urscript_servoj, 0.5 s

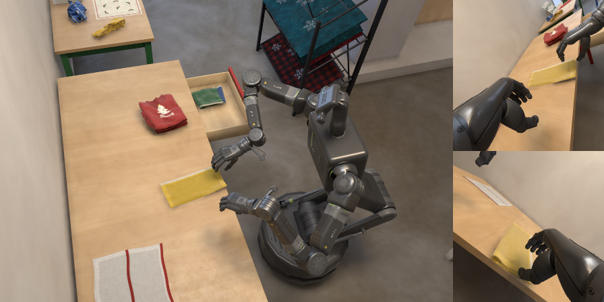R joints 101 42 -106 129 14 -69 94, 521 -71 844, 44 12 -89, 86 24 45, 45, tips 15 17 125, 21 77 125, 4 77 125, -13 77 122, -27 79 109. L joints 57 43 -18 115 70 -84 1, 524 191 933, 18 -16 -97, -72 65 -24, 39, tips 15 -19 124, 21 -74 126, 4 -74 126, -13 -74 122, -28 -77 110. Torso joints 173. Base. Camera 780 1009 2383, -15 -60 -78, -98 17 6
servoj([1.7579, 0.7309, -1.8487, 2.2447, 0.2417, -1.2009, 1.6345]) # right
rq_move(136) # right
set_thumb([0.015, 0.017, 0.125]) # right
set_index([0.021, 0.077, 0.125]) # right
set_middle([0.004, 0.077, 0.125]) # right
set_ring([-0.013, 0.077, 0.122]) # right
set_little([-0.027, 0.079, 0.109]) # right
servoj([0.9942, 0.7475, -0.3219, 2.0015, 1.2163, -1.4584, 0.0221]) # left
rq_move(150) # left
set_thumb([0.015, -0.019, 0.124]) # left
set_index([0.021, -0.074, 0.126]) # left
set_middle([0.004, -0.074, 0.126]) # left
set_ring([-0.013, -0.074, 0.122]) # left
set_little([-0.028, -0.077, 0.110]) # left
set_torso([0.173])
set_base([0.000, 0.000, 0.0000])

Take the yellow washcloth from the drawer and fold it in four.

servoj([1.5750, 0.7214, -1.9128, 2.1996, -0.1404, -1.2187, 1.7638]) # right
rq_move(122) # right
set_thumb([0.016, 0.015, 0.125]) # right
set_index([0.020, 0.079, 0.125]) # right
set_middle([0.004, 0.079, 0.124]) # right
set_ring([-0.012, 0.080, 0.122]) # right
set_little([-0.028, 0.081, 0.109]) # right
servoj([0.9917, 0.7472, -0.3226, 2.0009, 1.2152, -1.4568, 0.0211]) # left
set_thumb([0.015, -0.020, 0.124]) # left
set_index([0.021, -0.073, 0.125]) # left
set_base([0.000, 0.000, -0.0001])
